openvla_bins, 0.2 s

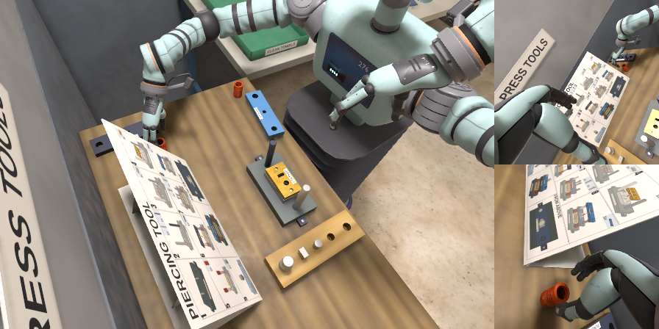R -240 -78 811, -8 53 85, -26 81 -53, 46, tips 13 10 105, 20 69 105, 5 69 105. L 174 -69 440, -8 52 85, 99 -7 14, 81, tips 13 10 103, 18 -89 104, 3 -90 105. Base. Camera 741, 9 -53 -85

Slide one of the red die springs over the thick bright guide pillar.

127 133 136 128 128 128 147 128 128 128 128 128 128 128 128 128 128 128 128 128 128 128 255 128 128 128 128 128 128 128 128 128 128 128 128
